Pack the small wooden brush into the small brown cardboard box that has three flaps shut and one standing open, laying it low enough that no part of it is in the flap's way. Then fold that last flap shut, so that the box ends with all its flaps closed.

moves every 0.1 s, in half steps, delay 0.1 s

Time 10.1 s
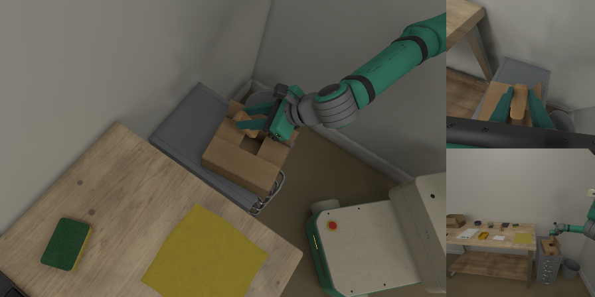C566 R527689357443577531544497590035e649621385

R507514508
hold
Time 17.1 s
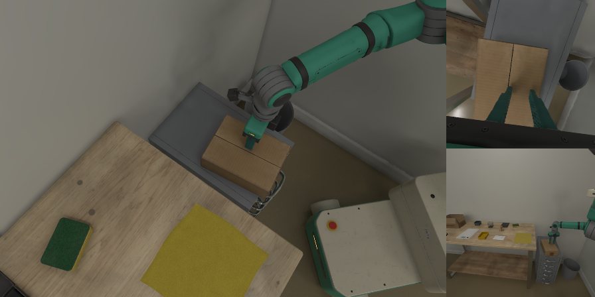C566 R538712351500600500546500589052e625616384

R500420500500500500540e503452514
R500418500500500500540e502454512
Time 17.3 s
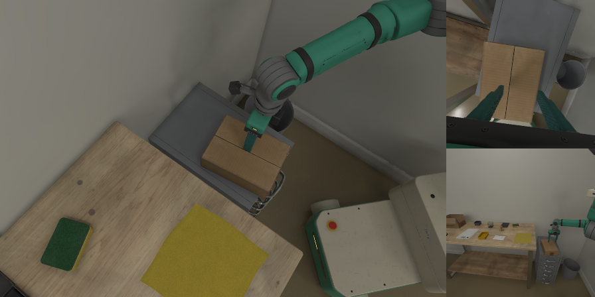C566 R538703351500600500546500589092e625612386

R500432500499500498536e501462511
R500448500e499470507
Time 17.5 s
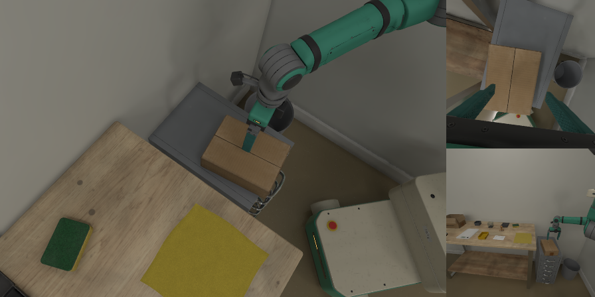C566 R538694351499600500546500589128e626606387

R500472500
R502492499
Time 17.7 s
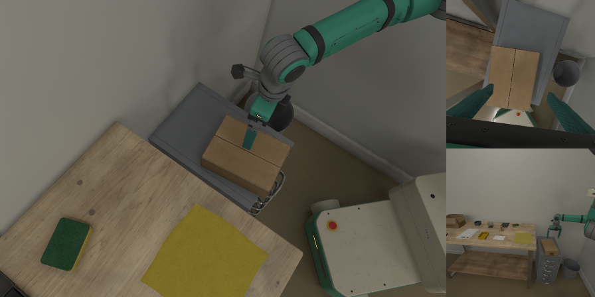C566 R538689351500600500546500589128e626603388

hold
hold
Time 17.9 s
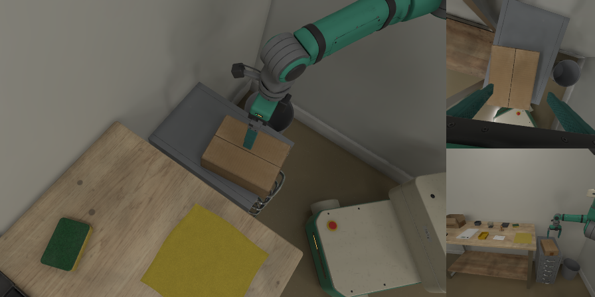C566 R538689351500600500546500589128e626602388

hold
hold
